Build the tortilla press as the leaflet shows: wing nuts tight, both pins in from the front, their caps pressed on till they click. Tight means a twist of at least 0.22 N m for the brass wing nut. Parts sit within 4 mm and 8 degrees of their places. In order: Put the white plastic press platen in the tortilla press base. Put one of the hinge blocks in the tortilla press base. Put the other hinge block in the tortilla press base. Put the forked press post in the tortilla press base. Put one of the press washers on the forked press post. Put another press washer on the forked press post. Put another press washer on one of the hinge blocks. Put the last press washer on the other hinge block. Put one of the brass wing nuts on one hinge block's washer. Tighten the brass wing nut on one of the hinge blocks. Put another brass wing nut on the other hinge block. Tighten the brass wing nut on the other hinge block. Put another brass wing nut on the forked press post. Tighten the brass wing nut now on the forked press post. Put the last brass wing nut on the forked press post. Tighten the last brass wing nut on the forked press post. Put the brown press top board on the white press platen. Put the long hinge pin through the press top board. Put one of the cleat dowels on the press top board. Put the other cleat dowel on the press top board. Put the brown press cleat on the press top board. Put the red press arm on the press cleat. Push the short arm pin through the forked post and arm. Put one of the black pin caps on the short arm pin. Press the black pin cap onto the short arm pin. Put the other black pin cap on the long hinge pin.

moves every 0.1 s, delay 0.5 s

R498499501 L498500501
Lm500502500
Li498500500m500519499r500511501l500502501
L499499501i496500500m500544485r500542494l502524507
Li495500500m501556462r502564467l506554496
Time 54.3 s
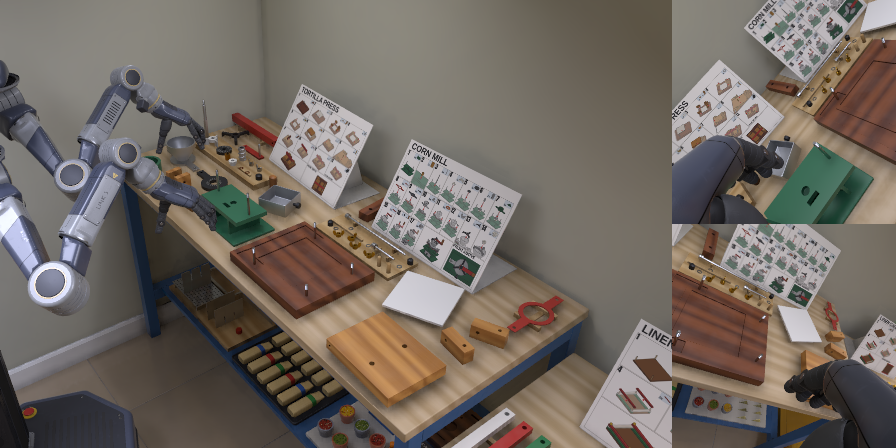C533 R414713580500600500596500529096t515488623i521606624m504606625r487607622l472604602e366705511 L393713679500600500404500471096t515512623i521394624m504394625r487393622l472396602e341707619

Lm502542456r503552448l507562468
Li498500500m502519468r502524453l504539454
Ll502512462
Lm501501493r500500493
Lm500500495r500500498
Rm500498500 Lr500500498l500500498
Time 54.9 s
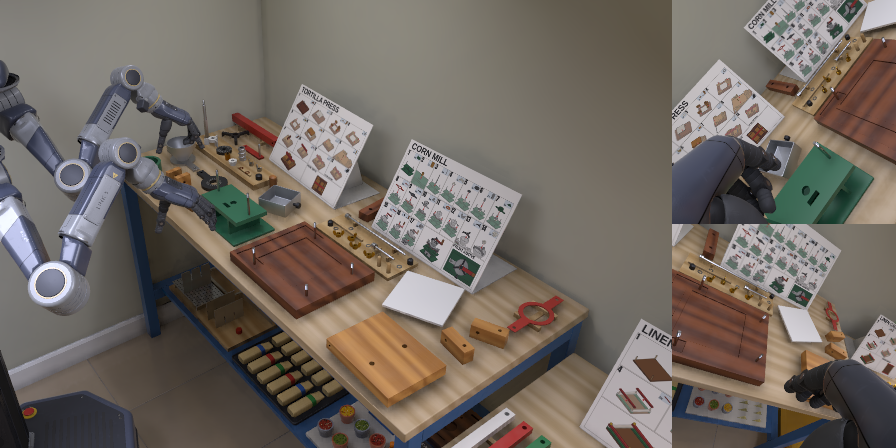C533 R414713580500600500596500529096t515488623i521606624m504606625r487607622l472604602e366705511 L393713679500600500404500470073t515512623i516395624m505452592r489457592l477449599e341706619

Ri498500500m500481499r500489501l500498501
Ri496500500m500456485r500458494l502476507
Ri495500500m502444462r502436467l506446496
Rm502458456r503448447l507438468
Ri498500500m502481468r502475456l504461454
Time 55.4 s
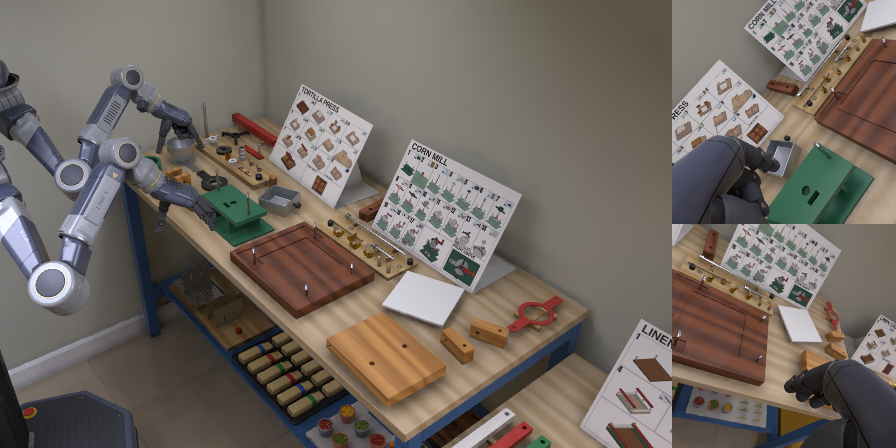C533 R414713580500600500596500529096t515488623i521606624m504606625r487607622l472604602e366705511 L393713679500600500404500471072t515512623i516395624m506456574r490460567l479461561e341706619

Rl502488462
Rm500499493
Rm500500495r500501495l501501494
Rr500500498l500500498
Rr500500498 L500497502500500499500
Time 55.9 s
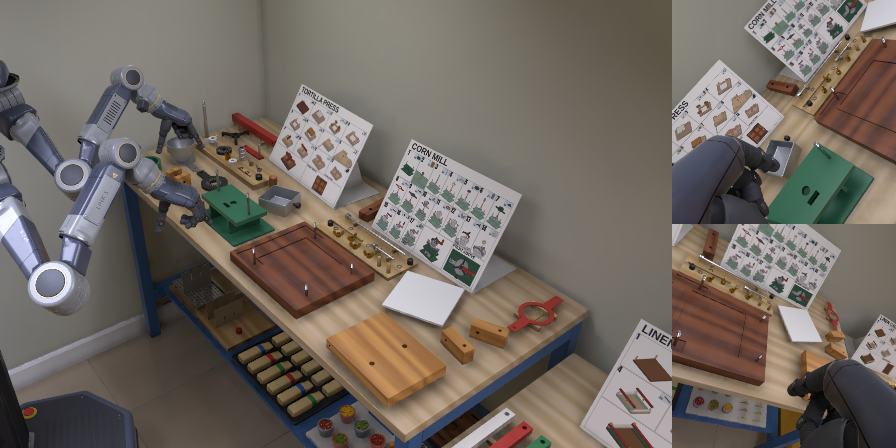C533 R414713580500600500596500529071t515488623i516604624m506544582r490539575l478538577e366705511 L393713679500600500404500471072t515512623i516395624m506456574r490460566l478461560e341706619

Rr500500498 L502494504501500497500e502502505
Rr500500498 L504490507501499495500e503505509
Rr500501499 L506487509501499493500e504506513
L509484510502499492500e505507516
L510481512503499491500e506508519
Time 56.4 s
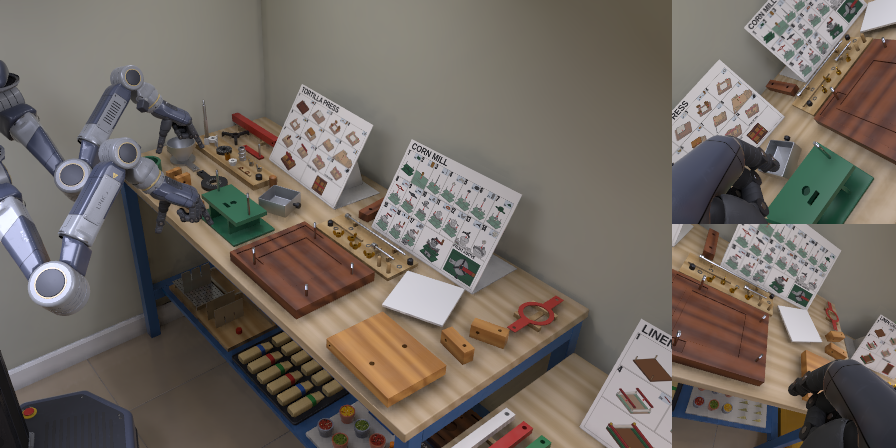C533 R414713580500600500596500529072t515488623i516605624m506544574r490539568l479539560e366705511 L393712679500600500404500471072t515512623i516395624m506456574r490460566l478461560e341706619

L511478512503500490500e506508522
Rr500500499 L511476511503501489500e505510526
L511475510503501488500e504511529
L511475508503502488500e503512532
L511477505503504489500e501513535
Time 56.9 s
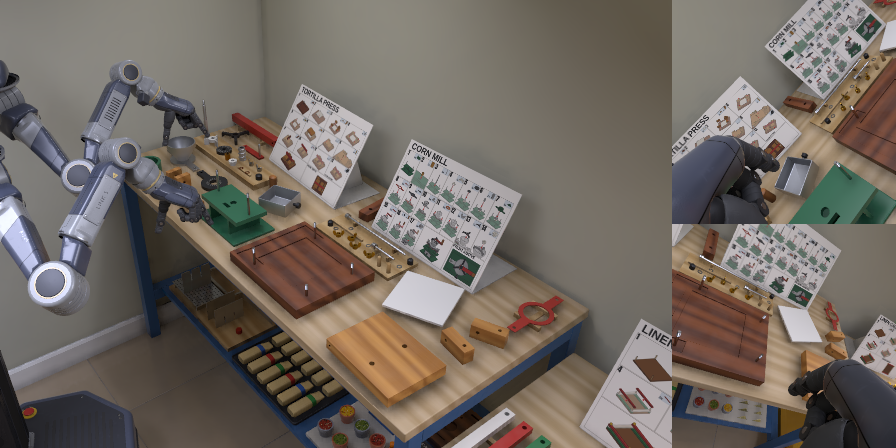C533 R414713580500600500596500529072t515488623i516605624m506544574r490540567l478539560e366705511 L399705684513599504406514469072t515512623i516395624m506456574r490460566l478461560e343710626

L510480502502506490500e499513537
L508484498502507491500e495514539
L507490495501508493500e492514540
L505497492500510495500e489514540
L502503491500511498500e486513541
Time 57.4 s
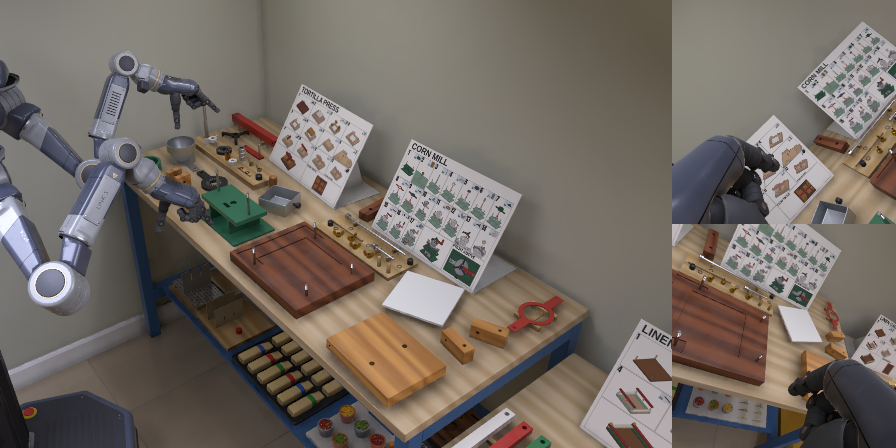C533 R414713580500600500596500529072t515488623i516605624m506544574r490540566l478539560e366705511 L407691688533594509410534474072t515512623i516394624m506456574r490460566l478461560e345716643

L498508496501510501500e484511542
L494510505503509502500e483507541
L490510515506508503500e482504541
L486511522508507504500e480502540
L484514525508507506500e478500539
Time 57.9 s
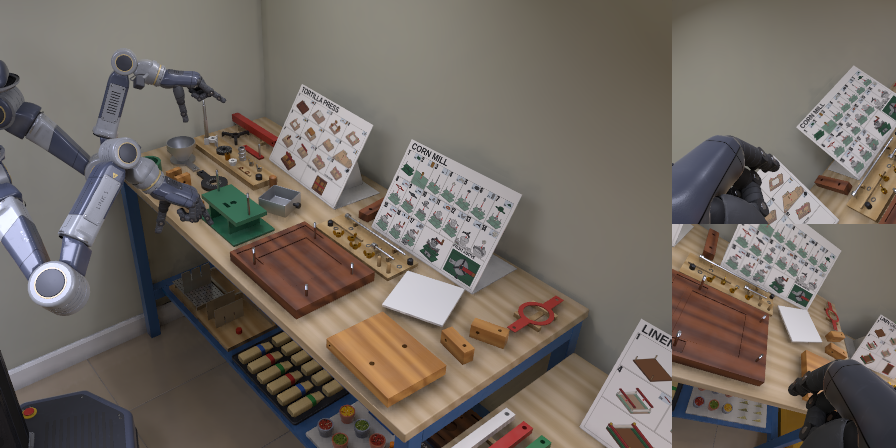C533 R414713580500600500596500529072t515488623i516605624m506544574r490540566l478539560e366705511 L411687684544590505411544490072t515512623i516394624m506456574r490460566l478461560e341723664

L482516525508507507500e476499537
L479519525507507508500e472499535
L476522524505507508500e468500533
L474524523503506509500e467500529
L472526522502506510500e466499525
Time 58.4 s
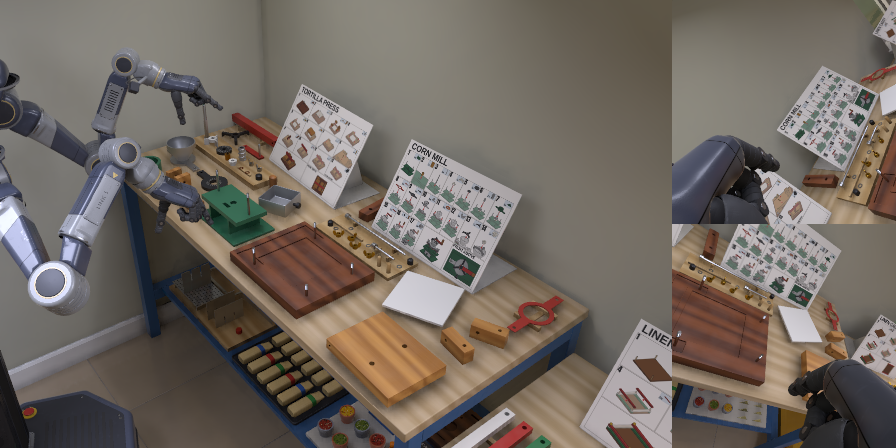C533 R414713580500600500596500529072t515488623i516605624m506544574r490540566l478539560e366705511 L406694693537592510407537508072t515512623i516394624m506456574r490460566l478461560e330725686

L470527520501506510500e464498522
L468527518499505510500e463498519
L467527516498504510500e463498516
L467526513497504509500e464498512
L466525510495504508500e465498509
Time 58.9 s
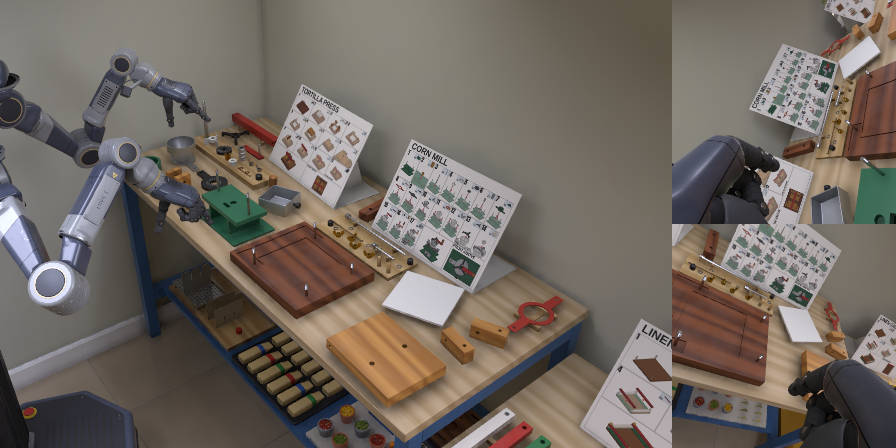C533 R414713580500600500596500529072t515488623i516605624m506544574r490540566l478539560e366705511 L393707706523596515405520523072t515512623i516394624m506456574r490460566l478461560e313725703

L466523508494504508500e466498506
L467521507494503507500e468498503
L469520505495503506500e470498501
L472518503496504504500e472499500
L475516503497505503500e475499498
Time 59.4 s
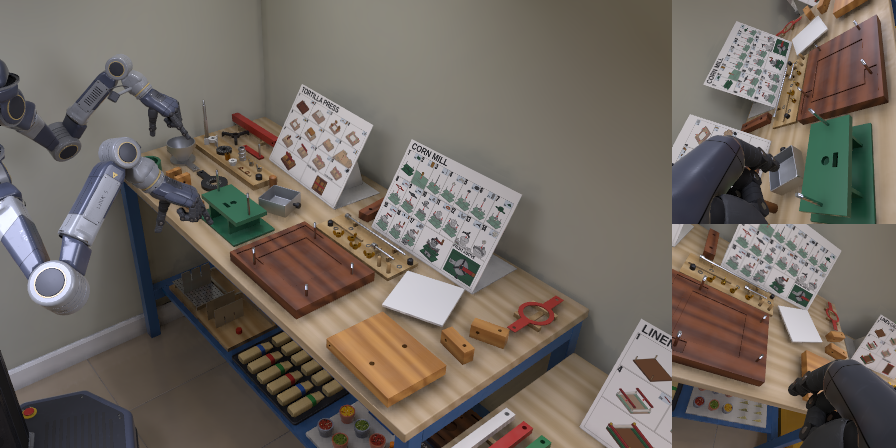C533 R414713580500600500596500529072t515488623i516605624m506544574r490540566l478539560e366705511 L374722714508599509405504530072t515512623i516394624m506456574r490460566l478461560e292725711

L478514503498505502500e478498497
L481512502499505500500e480499496
L483510501500505499500e483500496
L486508501500505499500e486499497
L489507501500504499500e490499497
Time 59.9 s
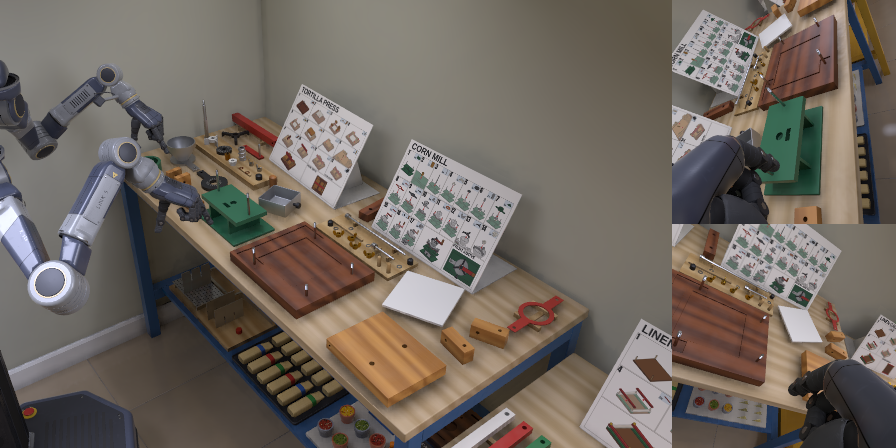C533 R414713580500600500596500529072t515488623i516605624m506544574r490540566l478539560e367705511 L358733716498600500407498537072t515512623i516394624m506456574r490460566l478461560e275724711

L492506501500503499500e492499498
L494503500500502499500
L496501500
hold
L499500499
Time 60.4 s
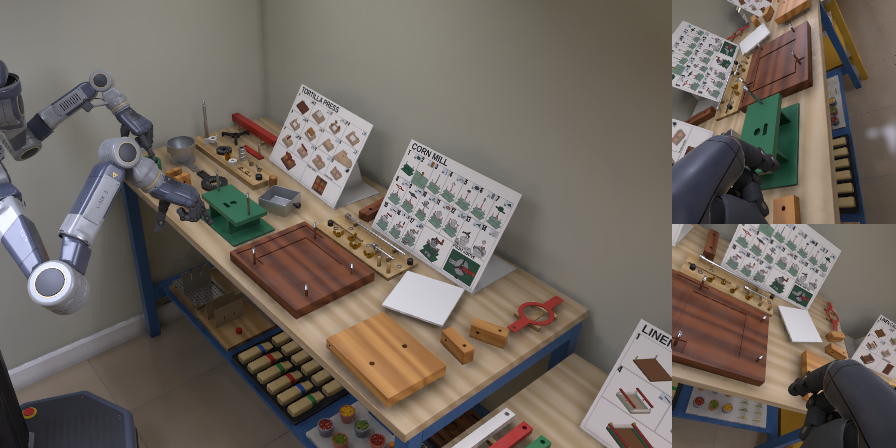C533 R414713580500600500596500529072t515488623i516605624m506544574r490540566l478539560e367705511 L350739717499600500411500545072t515512623i516394624m506456574r490460566l478461560e266724708

hold
hold
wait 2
L499499499
L498498499
hold
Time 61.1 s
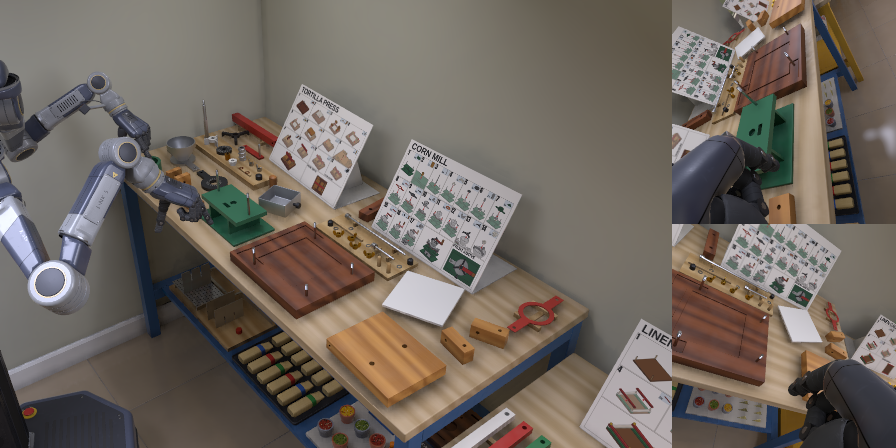C533 R414713580500600500596500529072t515488623i516605624m506544574r490540566l478539560e367705511 L349740718500600500412500547072t515512623i516394624m506456574r490460566l478461560e265725707

hold
R502500499 L501500497
R514501498500498500500 L508500488499497501500
R529503498501495500500 L516500476499493501500
R540511497501493500500 L524500466498489501500
R545521496502492500500 L529500459497487501500e517507498
R542532497502492500500 L531500456497486501500e520506499
R535540498501492500500 L530500456497486500500e524507498
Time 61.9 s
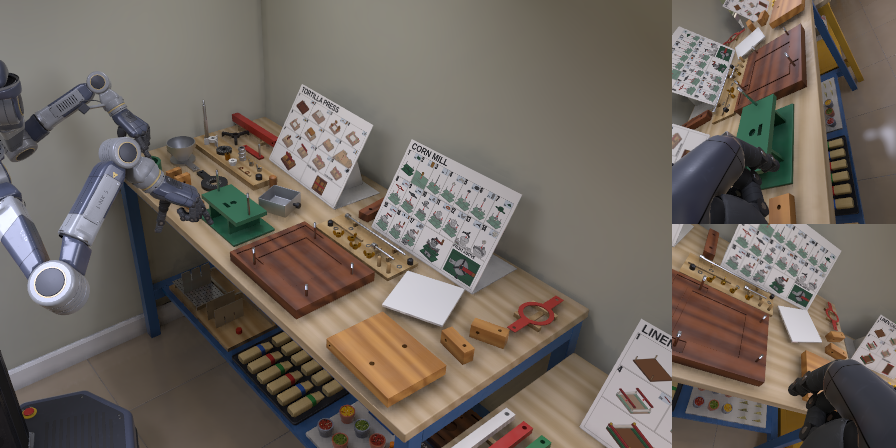C533 R415713580500600500595500530072t515488623i516605624m506544574r490540566l478539560e367705511 L349740717500600500411500546072t515512623i516394624m506456574r490460566l478461560e266725707

R528545498501491500500 L529501457497486500500e527507497
R524549498502491500500 L529502457497486500500e531506497
R520551499502492499500 L530503456497486500500e534504497
R518552499501492499500 L530504456496486500500e536504495
R515553499501492500500 L530504457496486499500e538503492
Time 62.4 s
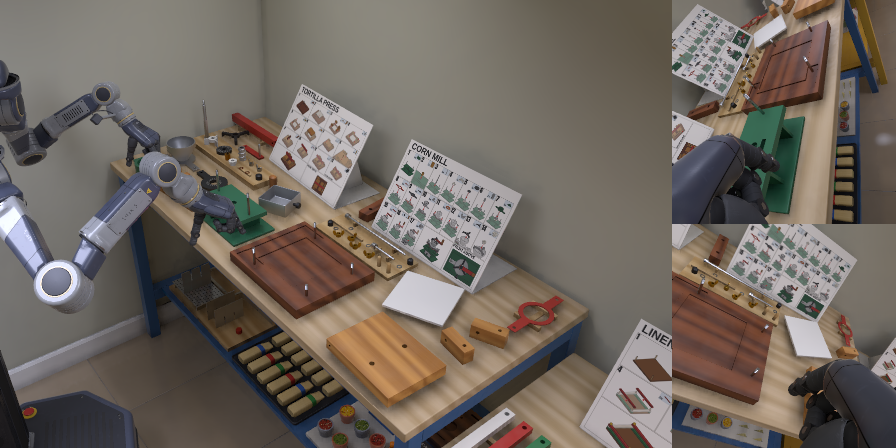C533 R437724579498600502590501543072t515488623i516605624m506544574r490540566l478539560e368708515 L364740696498600495403499526072t515512623i516394624m506456574r490460566l478461560e276729706

R513551499502492500500 L530505458497486499500e539502490
R509542499501493500500 L529507458497486499500e540500487
R506531499501495500500 L529508458497485499500e539499484
R503516500 L528509458497485498500e539498481
L528510458497486498500e538497479
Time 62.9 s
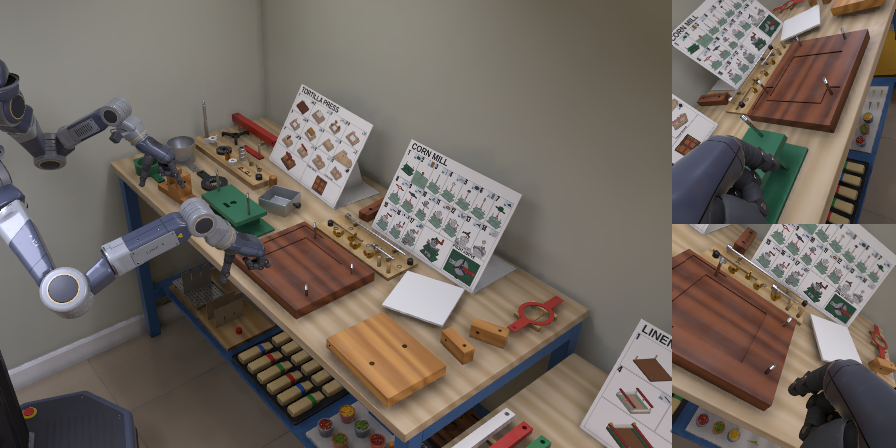C533 R450751578497600504582501557072t515488623i516605624m506544574r490540566l478539560e366716520 L381742672499599488400499500072t515512623i516394624m506456574r490460566l478461560e295731704

L528512459496486498500e537496476
R498499500 L528514459496486499500e535494473
L528516460497486498500e533493470
L527518460497486498500e531492467
L527520461497486498500e529492465
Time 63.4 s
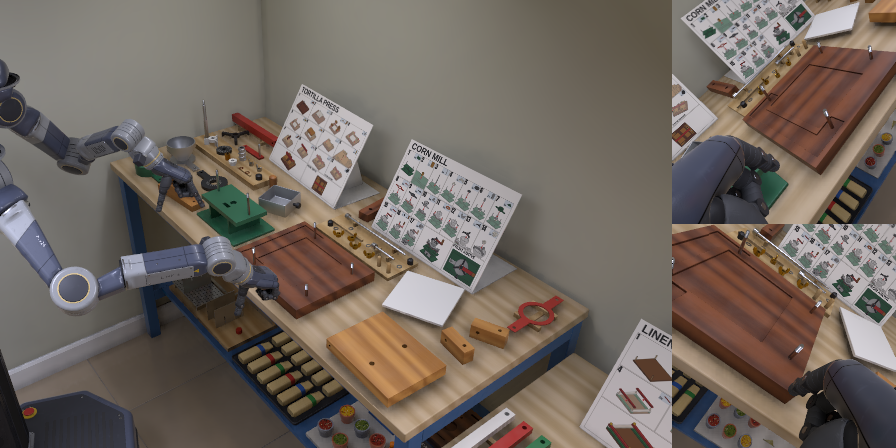C533 R454768578495600506577500564072t515488623i516605624m506544574r490540566l478539560e367718525 L398746649505599483404500473072t515512623i516394624m506456574r490460566l478461560e316730694

L525521464497486498500e526491463
L520518471498488498500e519491468
L514513480498492498500
L507507491499496499500
L501501498
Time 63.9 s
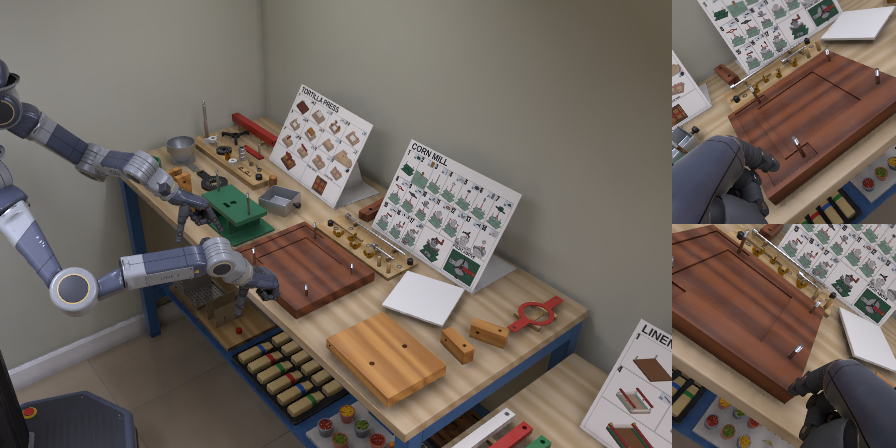C533 R454768578496600506577500564072t515488623i516605624m506544574r490540566l478539560e367718525 L412754628511597480413500451072t515512623i516394624m506456574r490460566l478461560e331727681

hold
hold
L499500501
hold
R498498501
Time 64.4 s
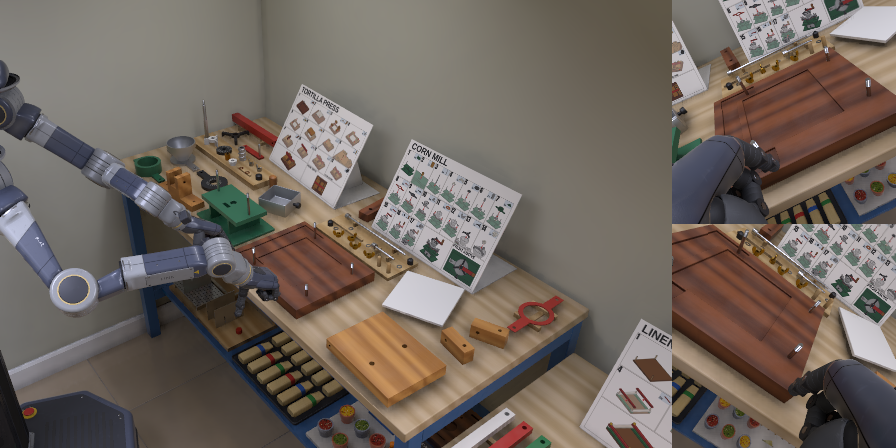C533 R454768578495600506577500564072t515488623i516605624m506544574r490540566l478539560e367718525 L422763614517596479423500437072t515512623i516394624m506456574r490460566l478461560e340723666

hold
hold
R498499500
hold
hold
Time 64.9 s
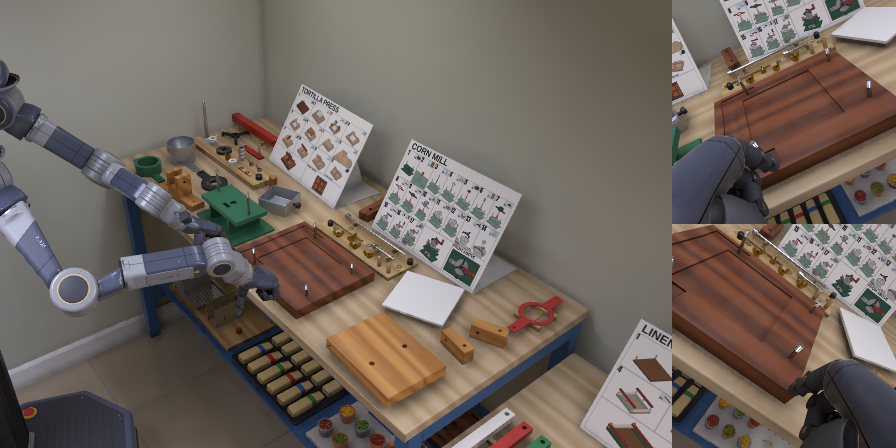C533 R454768578495600506577500564072t515488623i516605624m506544574r490540566l478539560e367718525 L423763614517596479423500437072t515512623i516394624m506456574r490460566l478461560e340723666

B501499501
B505495503
B510489505
B516484508
B521479511
B526473514
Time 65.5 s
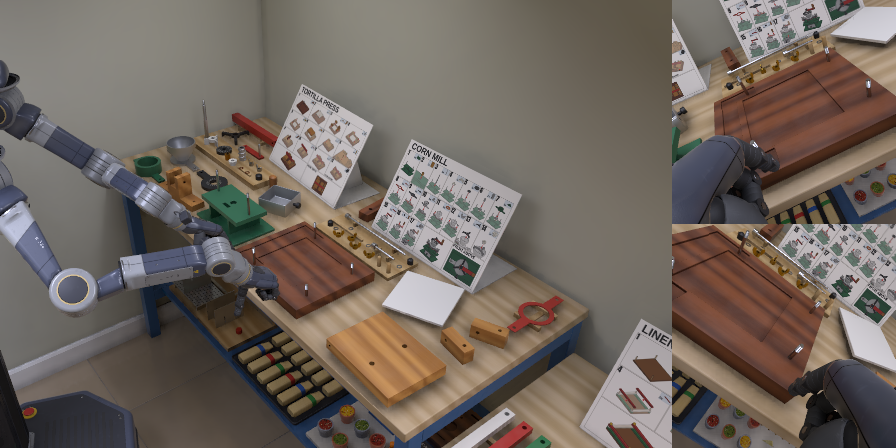C533 R454768578495600506577500564072t515488623i516605624m506544574r490540566l478539560e367718524 L423763614517596479423500437072t515512623i516394624m506456574r490460566l478461560e340723666

B531468517
B535465519
B539462520
B542458522
B545455524
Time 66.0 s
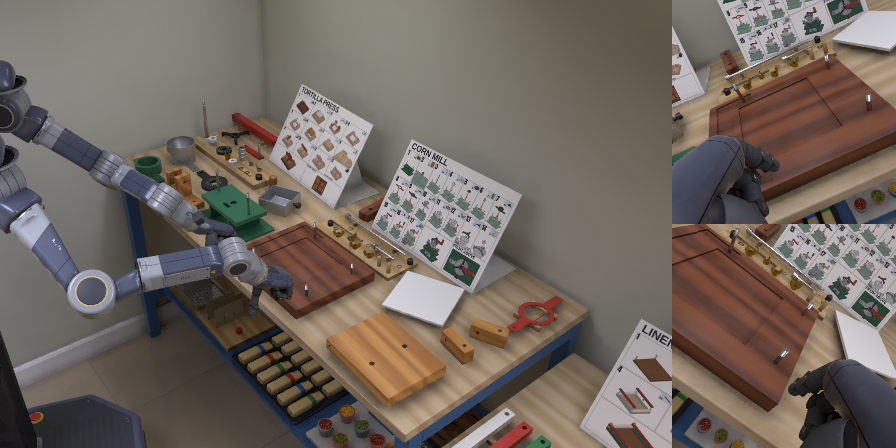C533 R466768578495600505575500567072t515488623i516605624m506544574r490540566l478539560e382718521 L434763613518596480425500434072t515512623i516394624m506456574r490460566l478461560e350723662

B547453525
B549451526
B550450526
B550450527
B550451527
